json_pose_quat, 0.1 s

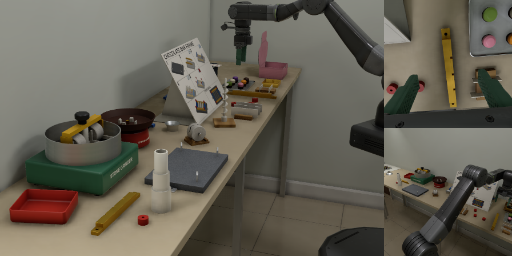R 747 173 160, 0 0 -100, 55 -83 0, 80. Base. Camera -979 1783 639, 75 -58 -32, -61 -79 1
{"arm": {"position": [0.747, 0.173, 0.160], "rotation": [0.001, -0.958, -0.288, -0.001], "gripper": 0.080}, "base": [0.000, 0.000, 0.000]}

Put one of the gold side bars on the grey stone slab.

{"arm": {"position": [0.744, 0.172, 0.156], "gripper": 0.042}}
